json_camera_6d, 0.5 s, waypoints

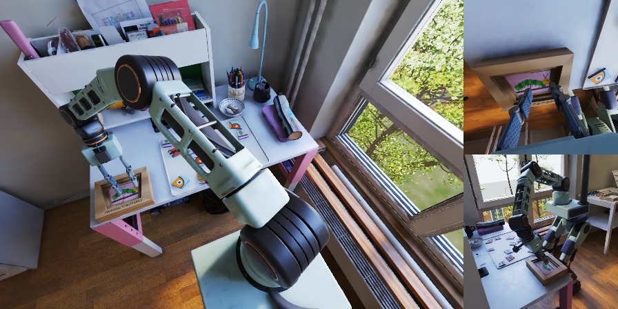R -382 109 733, 20 82 54, 87 -40 29, 45. Base. Head -22 55. Camera 728, 0 -57 -82
{"arm": {"position": [-0.382, 0.109, 0.733], "rotation": [-0.451, -0.410, 0.793, 0.869, -0.404, 0.285], "gripper": 0.045}, "base": [0.000, 0.000, 0.000], "head": [-0.383, 0.960]}

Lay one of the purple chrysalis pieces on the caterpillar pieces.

{"arm": {"position": [-0.381, 0.102, 0.722], "rotation": [-0.451, -0.410, 0.793, 0.869, -0.404, 0.286], "gripper": 0.053}, "base": [0.000, 0.000, 0.000], "head": [-0.384, 0.960]}
